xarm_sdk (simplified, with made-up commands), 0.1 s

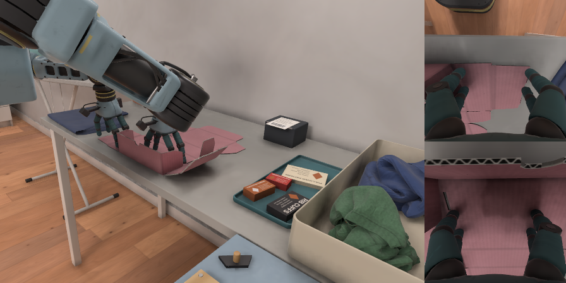R 465 -18 14, 0 0 -100, -1 100 0, 112, tips 19 -67 131, 19 66 131, -19 66 131, -19 -67 131. L 415 189 27, 12 6 -99, -2 100 5, 98, tips 18 57 131, 19 -57 131, -19 -57 131, -19 57 131. Base. Camera -69 -676 404, 70 61 -38, 67 -74 5
right.set_servo_cartesian([465.0, -17.8, 14.2, 179.8, 0.1, -179.3])
right.set_gripper_position(850)
right.move_thumb(18.6, -67.5, 130.6)
right.move_index(18.6, 66.3, 130.9)
right.move_middle(-18.6, 65.9, 131.3)
right.move_ring(-18.6, -67.2, 130.6)
left.set_servo_cartesian([414.7, 189.3, 27.3, 176.9, 6.8, -179.3])
left.set_gripper_position(744)
left.move_thumb(18.4, 56.9, 130.8)
left.move_index(18.6, -57.1, 131.3)
left.move_middle(-18.6, -57.0, 131.3)
left.move_ring(-18.6, 57.2, 131.3)
base.move(0.0, 0.0, 0.0)

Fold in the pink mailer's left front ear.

right.set_servo_cartesian([464.7, -18.3, 5.7, 179.9, -0.3, -179.3])
right.move_thumb(18.5, -65.0, 131.5)
right.move_index(18.6, 65.5, 131.0)
right.move_middle(-18.6, 65.7, 131.4)
right.move_ring(-18.6, -65.5, 131.2)
left.set_servo_cartesian([435.6, 163.0, 27.6, 176.8, 7.0, -179.3])
left.set_gripper_position(743)
left.move_thumb(18.4, 57.1, 130.8)
left.move_index(18.6, -57.5, 131.3)
left.move_middle(-18.6, -57.5, 131.2)
left.move_ring(-18.6, 57.6, 131.2)
